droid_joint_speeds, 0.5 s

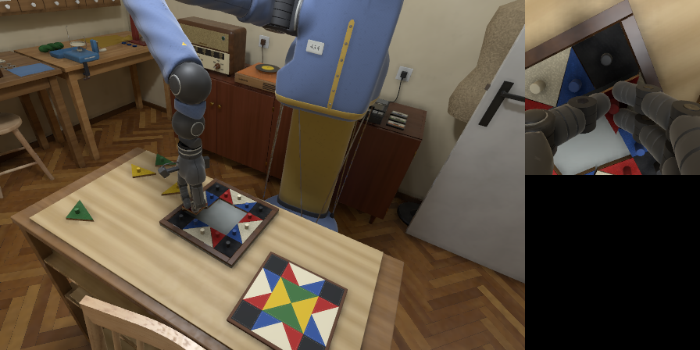R joints 107 33 -125 104 -63 8 -74, 755 -199 63, 0 -1 -100, -61 -80 1, 2, tips 0 -14 177, 15 9 177, -15 12 179. Torso joints 687. Base. Camera 1279 177 663, -76 -25 -60, -38 92 9

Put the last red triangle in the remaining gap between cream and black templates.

[0.00, 0.00, 0.00, 0.00, 0.00, 0.00, 0.00, 1.00, 0.000, 0.000, 0.000, 0.000, 0.000, 0.000, 0.000, 0.000, 0.000, 0.000, 0.000, 0.000, 0.000]
